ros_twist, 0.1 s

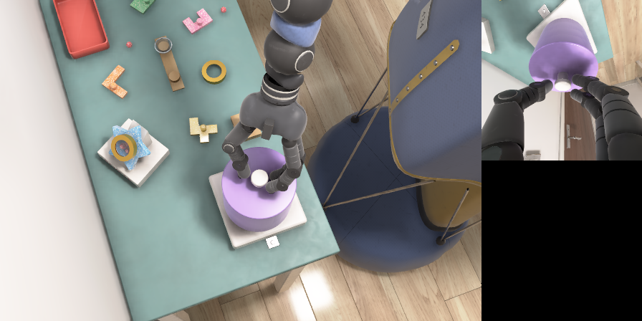R 452 244 186, 13 48 -87, -97 26 0, 33, tips 0 -28 176, 15 28 178, -15 28 178. Camera 472 556 1202, 1 -31 -95, -100 -4 0

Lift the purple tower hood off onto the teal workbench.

twist: {linear: {x: 0.000, y: -0.003, z: -0.013}, angular: {x: 0.00, y: 0.00, z: 0.00}}
gripper: {position: 0.008}
thumb: {thumb_x: 0.000, thumb_y: 0.000, thumb_z: 0.000}
index: {index_x: 0.000, index_y: 0.000, index_z: 0.000}
middle: {middle_x: 0.000, middle_y: 0.000, middle_z: 0.000}
